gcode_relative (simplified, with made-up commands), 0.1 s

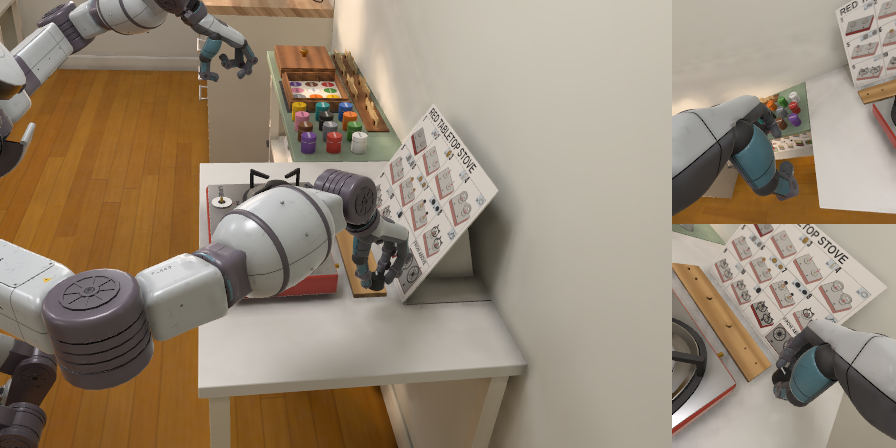R 897 -214 83, 0 0 -100, 90 44 0, 24, tips 21 36 153, 34 80 155, 9 81 154. L 643 415 243, 1 0 -100, -94 -34 -1, 30, tips 24 -23 134, 24 -93 136, 9 -54 92. Base. Camera 576 -1195 843, 19 82 -53, 98 -18 8

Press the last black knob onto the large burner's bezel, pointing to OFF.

T1 G91 G1 X-12.2 Y13.1 Z14.6 A0.0 B-0.1 C-3.2 S8.9
T1 M100 (thumb) 0.2 2.5 -1.5
T1 M100 (index) 0.0 -1.1 -0.6
T1 M100 (middle) 0.0 -1.1 -0.6
